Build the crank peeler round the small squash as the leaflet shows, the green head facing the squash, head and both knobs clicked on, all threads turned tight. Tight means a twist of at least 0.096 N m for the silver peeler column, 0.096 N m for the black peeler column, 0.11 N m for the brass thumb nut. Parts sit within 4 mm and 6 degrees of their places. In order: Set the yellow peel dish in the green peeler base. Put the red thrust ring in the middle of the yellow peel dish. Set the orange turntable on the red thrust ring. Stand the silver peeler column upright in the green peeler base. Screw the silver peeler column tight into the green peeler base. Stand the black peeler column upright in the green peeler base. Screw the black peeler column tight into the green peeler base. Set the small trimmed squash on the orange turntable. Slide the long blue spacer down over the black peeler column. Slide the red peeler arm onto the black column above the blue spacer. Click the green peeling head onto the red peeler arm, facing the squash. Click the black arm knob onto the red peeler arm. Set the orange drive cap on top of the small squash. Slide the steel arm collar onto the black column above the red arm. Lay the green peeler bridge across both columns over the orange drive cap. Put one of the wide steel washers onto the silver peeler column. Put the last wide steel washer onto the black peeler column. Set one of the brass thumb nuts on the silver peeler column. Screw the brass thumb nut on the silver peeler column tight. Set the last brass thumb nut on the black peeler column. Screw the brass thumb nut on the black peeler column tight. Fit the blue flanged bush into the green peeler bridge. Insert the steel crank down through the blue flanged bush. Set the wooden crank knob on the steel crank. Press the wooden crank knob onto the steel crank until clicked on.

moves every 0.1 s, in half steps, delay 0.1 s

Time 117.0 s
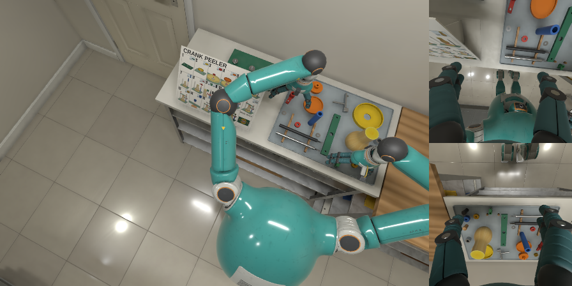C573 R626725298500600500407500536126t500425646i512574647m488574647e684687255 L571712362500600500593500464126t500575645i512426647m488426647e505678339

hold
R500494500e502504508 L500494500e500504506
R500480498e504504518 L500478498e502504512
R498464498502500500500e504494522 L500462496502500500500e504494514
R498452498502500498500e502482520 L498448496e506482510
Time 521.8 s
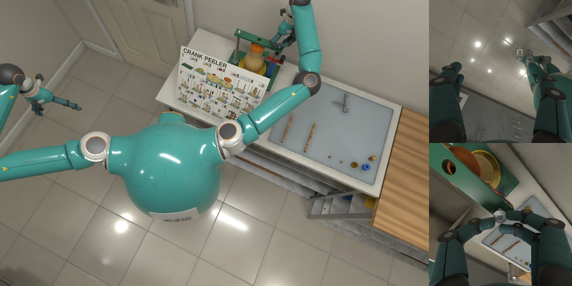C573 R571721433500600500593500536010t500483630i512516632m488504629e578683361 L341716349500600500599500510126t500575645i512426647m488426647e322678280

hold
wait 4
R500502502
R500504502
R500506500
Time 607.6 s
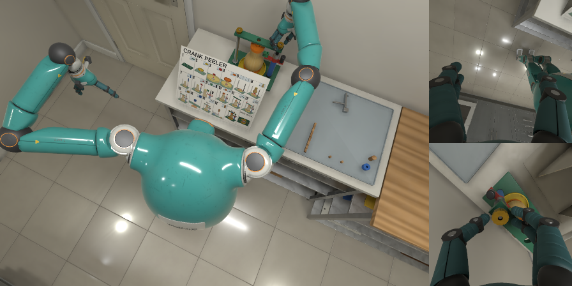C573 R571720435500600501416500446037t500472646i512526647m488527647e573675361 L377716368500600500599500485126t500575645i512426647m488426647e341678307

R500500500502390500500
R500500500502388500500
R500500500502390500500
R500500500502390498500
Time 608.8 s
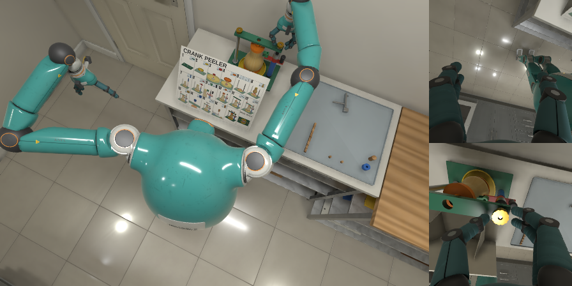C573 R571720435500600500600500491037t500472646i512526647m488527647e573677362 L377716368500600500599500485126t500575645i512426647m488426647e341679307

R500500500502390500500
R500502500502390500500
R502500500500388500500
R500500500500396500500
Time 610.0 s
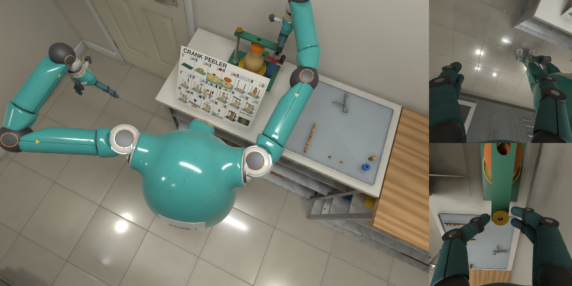C573 R571720435500600500532500595034t500474646i512525647m488525647e573678362 L377716368500600500599500485126t500575645i512426647m488426647e341679307

Rt500505500i500495500m500494500
Rt500505500i500495500m500494500
Rt500500499i500495500m500494500
Rt500499500i500495500m500499500
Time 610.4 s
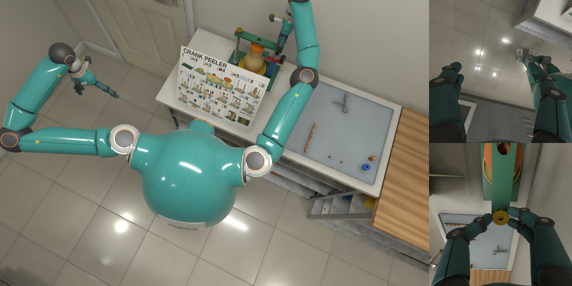C573 R571720435500600499532500595024t500478646i512519647m488519647e573678362 L377716368500600500599500485126t500575645i512426647m488426647e341679307

Rt500504499i500498500m500497499
Rt500512497i500496498m500494497
Rt500514496i500494498m500491497
R500500500500508500500i500493497
R500500500500546500500m500491497
R500500500500588500500i500492497
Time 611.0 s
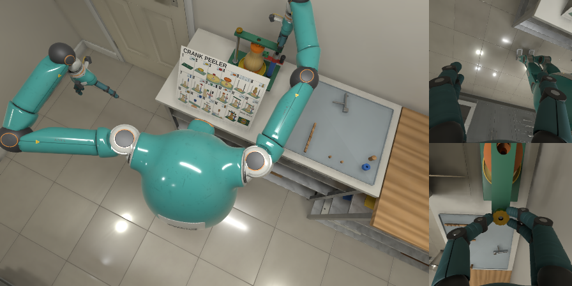C573 R571720435500600499534500594021t500480646i512518647m488518647e573678362 L377716368500600500599500485126t500575645i512426647m488426647e341679307

R500500500500608500500t500512496m500490497
R500500500498610500500t500513495
R500500500498610500500t500514495i500491497m500489496
R500500500500612500500t500516494i500490496m500488496
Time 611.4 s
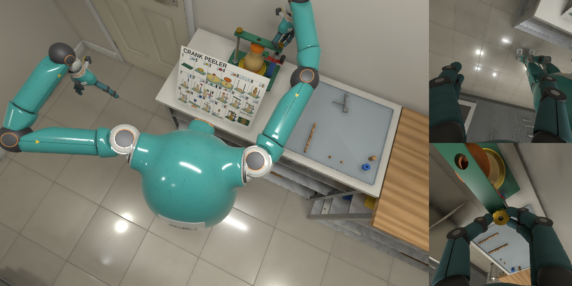C573 R571720435500600499588500548021t500480646i512517646m488518647e573678362 L377716368500600500599500485126t500575645i512426647m488426647e341679307

R500500500500610500500
R502500500500612500500e498490498
R500500500500610500500
R500500500500610500500
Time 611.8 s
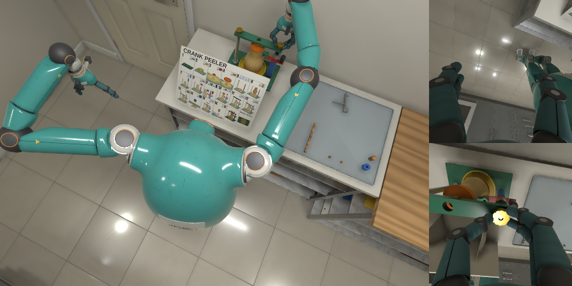C573 R571720435500600500594500467021t500480645i512517646m488518647e573677362 L377716368500600500599500485126t500575645i512426647m488426647e341678307

R500500500498610502500
R500500500498610502500
R500500500500610500500
R500500498500610498500
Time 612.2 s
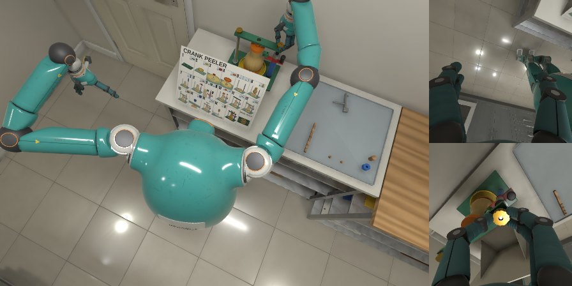C573 R571721435499600500539500408021t500480645i512517646m488518647e573676362 L377716368500600499599500485126t500575645i512426647m488426647e341678307

R500500498498610500500
R500500500498610502500
R500500500498610500500
R498500498500612500500
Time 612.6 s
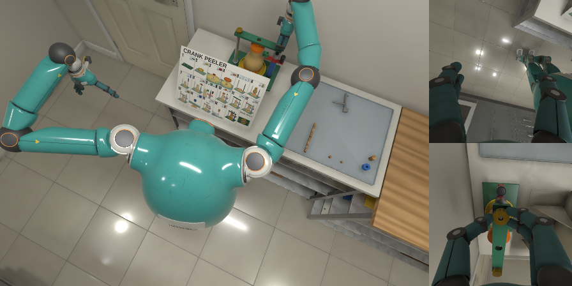C573 R571721435499600500459500409021t500480645i512517646m488517647e573676361 L377716368500600499599500485126t500575645i512426647m488426647e341678307

R498500500500612500500
R500500500498610500500
R498500500498610500500
R498500500500610500500e496488498
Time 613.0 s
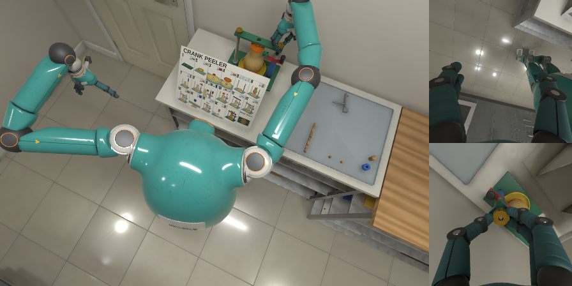C573 R571721435500600500405500469021t500480645i512517646m488518647e573675361 L377716368500600500599500485126t500575645i512426647m488426647e341678307

R498500500500612500500
R498500500500610500500
R498500500500610502500
R500500500500602502500
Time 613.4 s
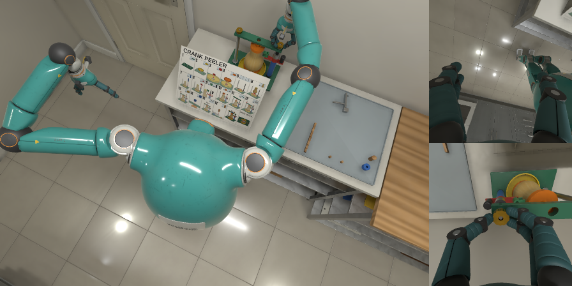C573 R571721435501600500413501549021t500480645i512517646m488517647e572673361 L377716368500600500599500485126t500575645i512426647m488426647e341678307

R500500500498566500500
R500500502498524500500
R500500502500504500500
hold
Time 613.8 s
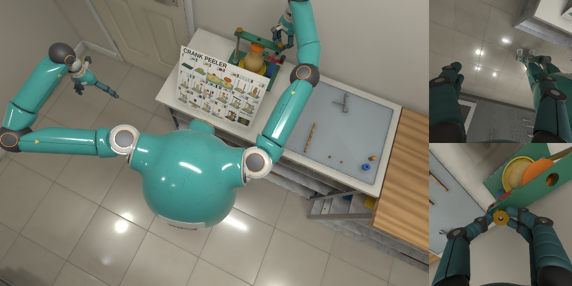C573 R571721435500600499447501585021t500480645i512517646m488517647e571673361 L377716368500600500599500485126t500575645i512426647m488426647e341678307

hold
Rt500512496i500492498m500491497
Rt500504499i500497499m500497499
Rt500499500i500501500m500501500
R500500500500494500500t500498500i500502500m500502500
R500500500500456500500t500497500i500503500m500503500
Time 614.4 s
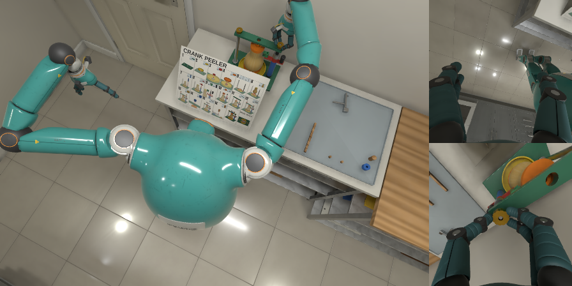C573 R571721435500600500447500584023t500478646i512518646m488518647e572673361 L377716368500600500599500485126t500575645i512426647m488426647e341678307

R500500500500414500500t500496500i500504500m500504500
R500500500502394500500t500494500i500506500m500507500
R500500500502388500500t500496500
R500500500500388500500t500498499i500504500
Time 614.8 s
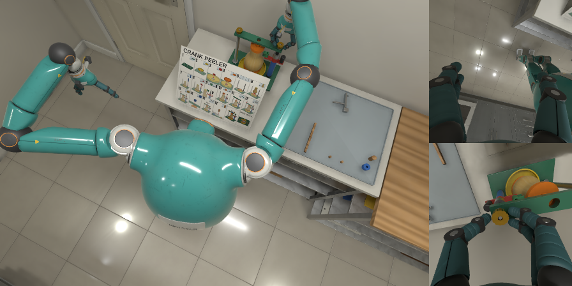C573 R571721435500600500411500546031t500474646i512522646m488522647e572673361 L377716368500600500599500485126t500575645i512426647m488426647e341678307

R500500500500390500500
R500500500500392500500
R500500500502390500500
R500502500502390500500
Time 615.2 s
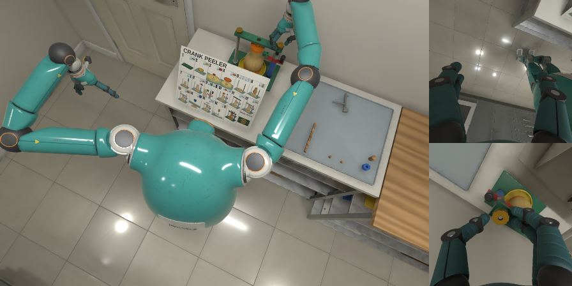C573 R571720435500600500406500465037t500472645i512526646m488526647e573675361 L377716368500600500599500485126t500575645i512426647m488426647e341678307

R500500500502388500500
R500500500500388500500
R500500500500390498500
R500500500502390500500
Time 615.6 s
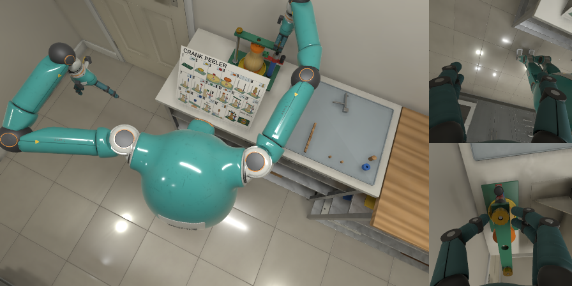C573 R571721435499600500463500407037t500472645i512526646m488526647e573676361 L377716368500600500599500485126t500575645i512426647m488426647e341678307

R500500500502388500500
R500500500502390500500
R498500500500390500500
R500500500500390498500
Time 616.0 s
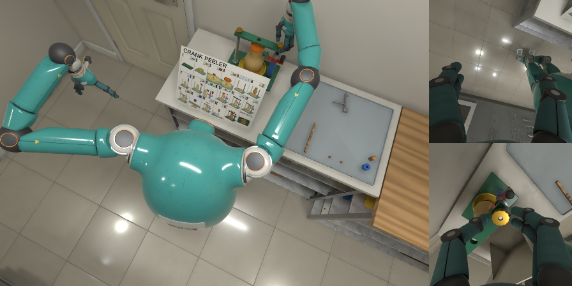C573 R571721435499600500552501415037t500472645i512526646m488526647e573677362 L377716368500600500599500485126t500575645i512426647m488426647e341678307

R500500500502388500500
R500500500502390500500
R502500500500388500500e498496498
R500500500500390500500
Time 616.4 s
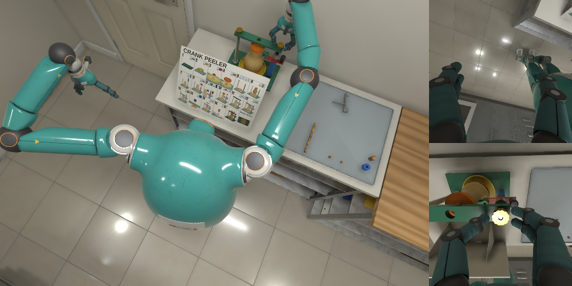C573 R571721435500600500596500471037t500472645i512526646m488526647e574678362 L377716368500600500599500485126t500575645i512426647m488426647e341678307

R500500500502388500500
R500498500502388500500
R500500500500390500500
R500502500500390500500
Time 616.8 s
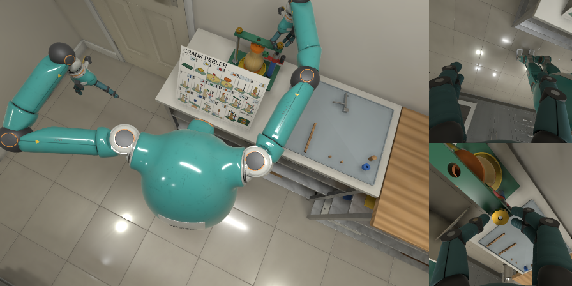C573 R571720435500600500586500551037t500472645i512526646m488526647e574678362 L377716368500600500599500485126t500575645i512426647m488426647e341679307

R500500500500398500500
R500500500500434500500
hold
hold
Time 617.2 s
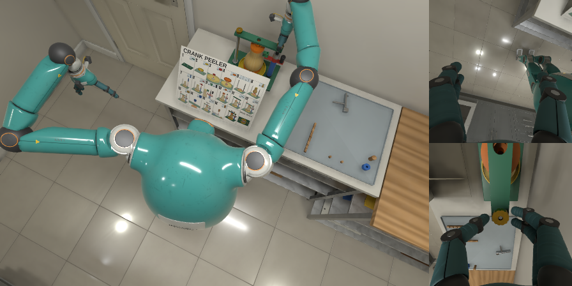C573 R571721435500600499534501594037t500472645i512526646m488526647e573678362 L377716368500600500599500485126t500575645i512426647m488426647e341679307

hold
Rt500504500i500495500m500494499
hold
Rm500495500
Rt500504500i500496500m500496500
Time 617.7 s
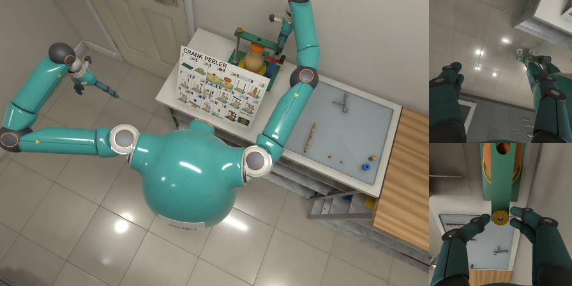C573 R571721435500600499533501594031t500475645i512523646m488523646e573678362 L377716368500600500599500485126t500575645i512426647m488426647e341679307

Rt500504500i500496500m500496500
Ri500496500m500495500
Rt500499500i500496500m500496500
Ri500495500m500501500
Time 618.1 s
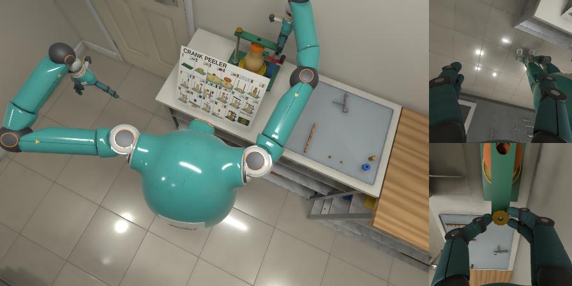C573 R571721435500600499533501594024t500478645i512519647m488518647e573678362 L377716368500600500599500485126t500575645i512426647m488426647e341679307

Rt500505499i500497499m500497499
Rt500512497i500493497m500492497
hold
Ri500493497
R500500500500524500500i500492498m500492498
R500500500500568500500
R500500500500598500500
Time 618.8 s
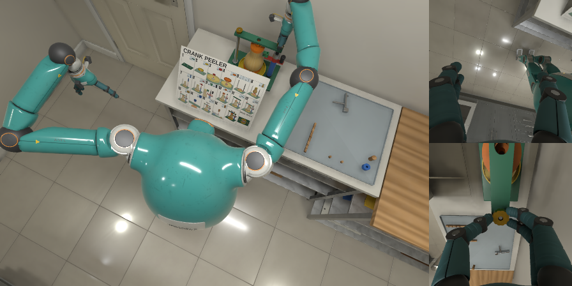C573 R571721435500600499539501592021t500479645i512517646m488517646e573678362 L377716368500600500599500485126t500575645i512426647m488426647e341679307

R500500500500608500500
R500500500498610500500t500511496i500491497m500491497
R500500500498612500500t500513495i500490496m500490496
R500500500500612500500t500515495i500489496m500489496
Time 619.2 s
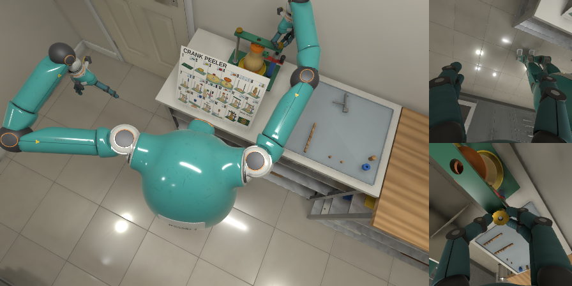C573 R571721435500600499592500539021t500479645i512517647m488517647e573678362 L377716368500600500599500485126t500575645i512426647m488426647e341679307

R500500500500610500500
R500500500500610500500t500514495m500489496
R500500500498612500500
R500500500498612500500e496492498
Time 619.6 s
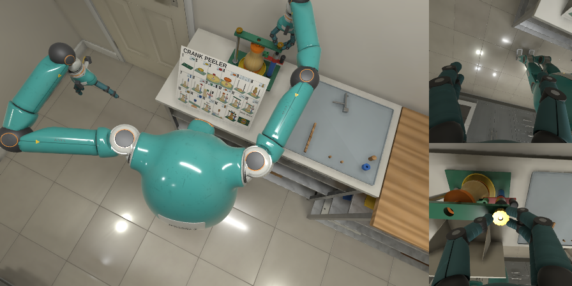C573 R571721435500600500591500458020t500479645i512517646m488517646e574678362 L377716368500600500599500485126t500575645i512426647m488426647e341679307

R500500500500610500500
R500500500500610500500
R500500500500612500500
R500500500498610500500
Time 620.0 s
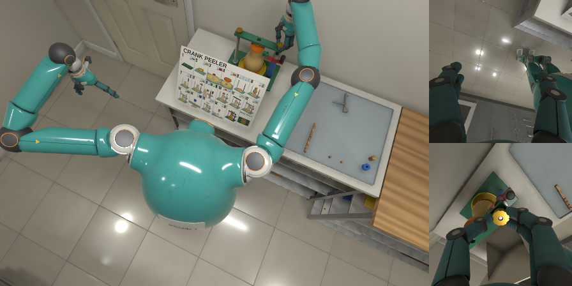C573 R571721435500600500530500405020t500479645i512517646m488517646e574676361 L377716368500600500599500485126t500575645i512426647m488426647e341679307

R500500500498610500500
R500500500500610500500
R500500500500610500500
R500500500500610500500
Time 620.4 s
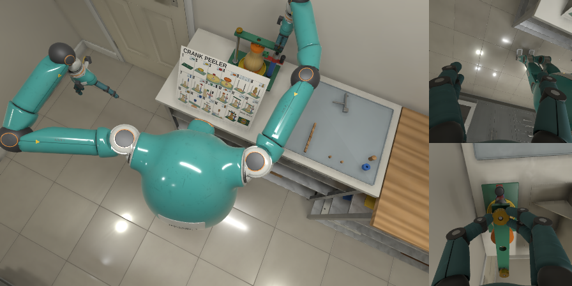C573 R571721435500600500450500414020t500479645i512517646m488517646e574676361 L377716368500600500599500485126t500575645i512426647m488426647e341679307

R500500500498610500500
R500500500498612502500
R500500500500612500500
R500500500500612500500e496488496
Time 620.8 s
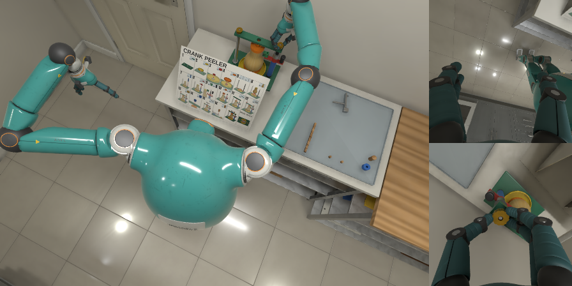C573 R571721435500600500402500478020t500479645i512517646m488517646e573675361 L377716368500600500599500485126t500575645i512426647m488426647e341679307

R500500500500610500500
R500500500498610500500
R500500500498610500500
R500500500500586500500
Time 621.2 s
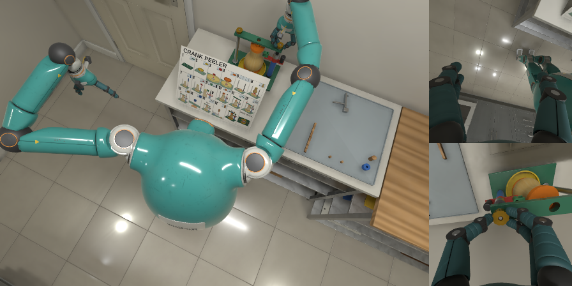C573 R571721435500600500418500557020t500479645i512517646m488517646e572673361 L377716368500600500599500485126t500575645i512426647m488426647e341678307

R500500500500542500500
hold
hold
R500500500500500500500t500511496i500492497m500491497
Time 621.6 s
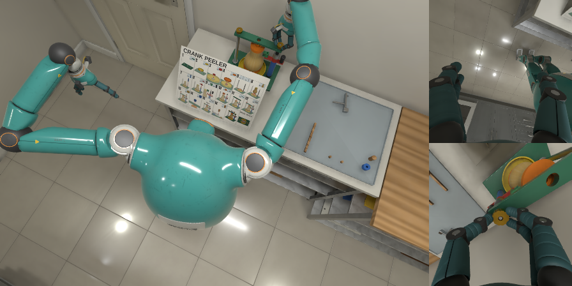C573 R571721435501600500446501584021t500479645i512517646m488517646e572673361 L377716368500600500599500485126t500575645i512426647m488426647e341678307

Rt500504499i500497499m500497499
R500500500500502500500t500499500i500501500m500501500
R500500500500494500500t500498500i500502500m500502500
R500500500502454500500t500497500i500503500m500503500
R500502500502414500500t500496500i500504500m500504500
R500500500500394500500t500494500i500507500m500507500
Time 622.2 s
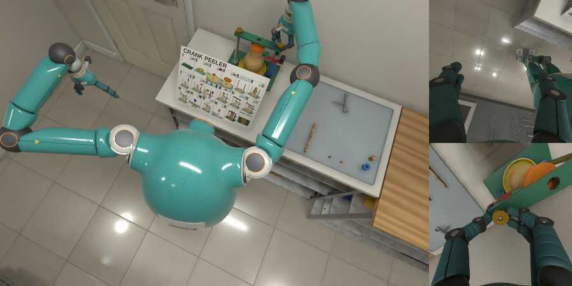C573 R571721435501600500435500576026t500477645i512519647m488519647e572673361 L377716368500600500599500485126t500575645i512426647m488426647e341678307

R500500500500390500500t500496500
R500500500500390500500t500499500
R500500500500390500500
R500500500502390500500
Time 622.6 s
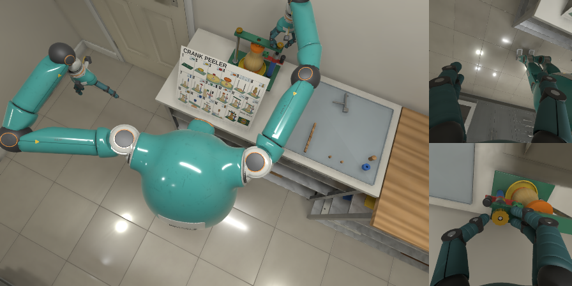C573 R571721435500600500400500505037t500472646i512526647m488526647e573674361 L377716368500600500599500485126t500575645i512426647m488426647e341678307

R500500500502390500500
R500500500500390500500
R500500500500390500500
R500500500502390500500
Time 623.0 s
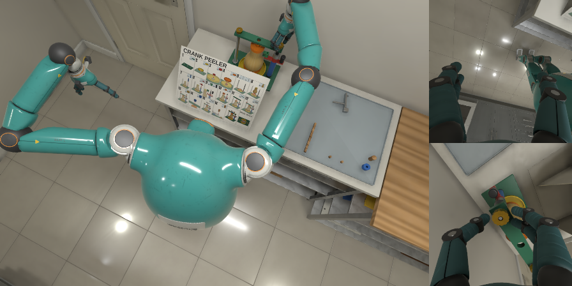C573 R571721435500600500429500430037t500473646i512526647m488526647e573676361 L377716368500600500599500485126t500575645i512426647m488426647e341678307

R500500500502388500500
R500500500500390500500
R500500500500390500500
R500500500502390500500
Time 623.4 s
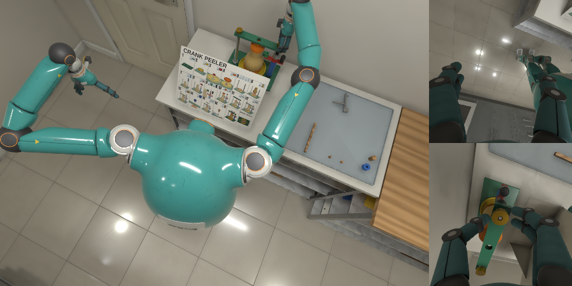C573 R571721435499600500504500400037t500473646i512526647m488526647e573677361 L377716368500600500599500485126t500575645i512426647m488426647e341678307

R500500500502388500500
R500500500502388500500
R500500500502390500500
R500500500500390500500
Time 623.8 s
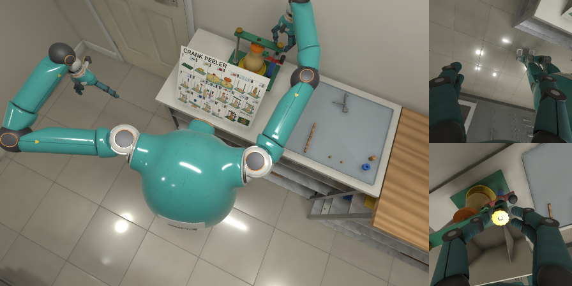C573 R571721435499600500576500435037t500473646i512526647m488526647e574678362 L377716368500600500599500485126t500575645i512426647m488426647e341678307

R500500500500390498500e498496500
R500500500502390500500
R500500500502390500500
R500498500502388500500
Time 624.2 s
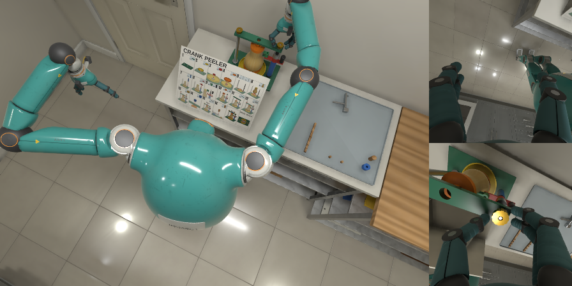C573 R571721435500600499599500512037t500473646i512526647m488526647e574678362 L377716368500600499599500485126t500575645i512426647m488426647e341679307

R500500500500388500500
R500500500500390500500
R498502500500398500500
R500500500500436500500
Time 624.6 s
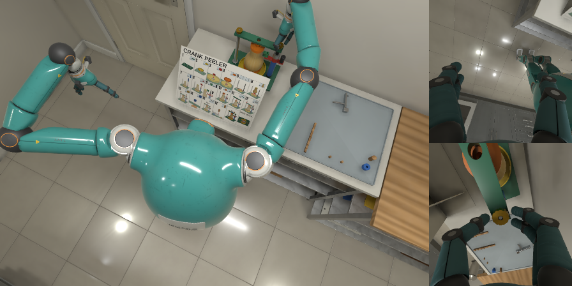C573 R571721435500600500558500582037t500473646i512526647m488526647e574678362 L377716368500600500599500485126t500575645i512426647m488426647e341679307

hold
hold
hold
Rt500505500i500495500m500495500
hold
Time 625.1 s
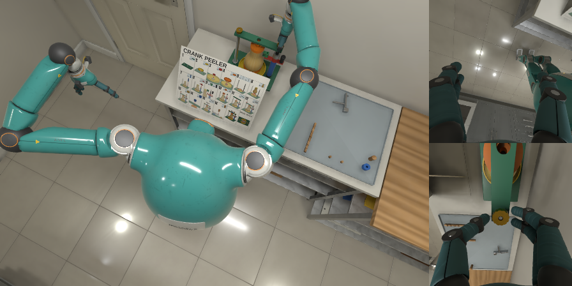C573 R571721435500600499533501595037t500473646i512526647m488526647e574679362 L377716368500600500599500485126t500575645i512426647m488426647e341679307

Rt500505500i500495500m500495500
Rt500505500i500495500m500495500
Rt500501500i500495500m500495500
Ri500495500m500495500
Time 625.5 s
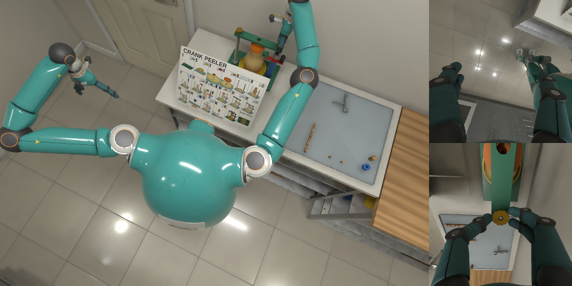C573 R571721435500600499533501594026t500478646i512521647m488521647e574679362 L377716368500600500599500485126t500575645i512426647m488426647e341679307

Rt500502500i500499500m500499500
Rt500510497i500495498m500495498
Rt500517494i500490496m500490496
Rt500521491i500486494m500486494
R500500500500524500500
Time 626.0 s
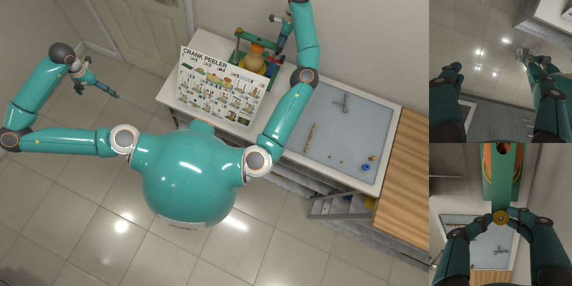C573 R571721435500600499533501594022t500479646i512518647m488518646e574679362 L377716368500600500599500485126t500575645i512426647m488426647e341679307

R500500500500568500500i500486495m500486495
R500500500500598500500
R502500500500608500500
R502500500498610500500
